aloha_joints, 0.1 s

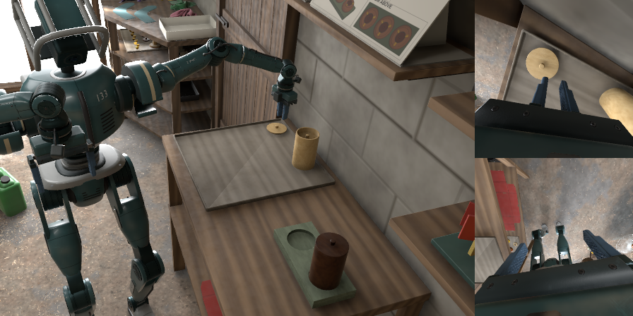R joints 125 35 -95 101 -59 99 -113, 397 -126 357, 0 0 -100, 0 -100 0, 110. L joints 54 108 -96 47 126 -70 22, 73 805 101, -1 1 -100, 100 1 -1, 24. Torso joints 419. Base. Camera 1293 -264 1024, -67 47 -58, 55 84 4
[0.944, 1.891, -1.667, 0.819, 2.202, -1.220, 0.384, 0.21, 2.189, 0.613, -1.661, 1.763, -1.022, 1.734, -1.969, 1.00, 0.419, 0.000, 0.000, 0.000]

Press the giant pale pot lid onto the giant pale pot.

[1.044, 1.838, -1.903, 0.714, 2.322, -1.173, 0.266, 0.21, 2.188, 0.612, -1.661, 1.762, -1.022, 1.735, -1.969, 1.00, 0.419, 0.000, 0.000, 0.000]
